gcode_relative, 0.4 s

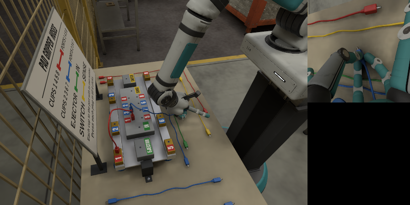R 423 -5 24, -57 -27 -78, 68 37 -63, 9, tips 0 -1 142, 108 -35 133, 13 14 145, -13 13 145, -108 -35 134. Base. Camera 698 517 668, -16 -67 -73, -97 23 1

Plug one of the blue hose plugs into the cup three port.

G91 G1 X0.7 Y-0.2 Z0.9 A0.0 B0.0 C0.0 S1.6
M100 (thumb) 0.0 -9.9 3.9
M100 (index) 3.2 -0.9 -3.2
M100 (middle) -1.6 0.2 2.9
M100 (ring) 2.0 0.7 3.3
M100 (little) -3.4 -1.0 -2.9
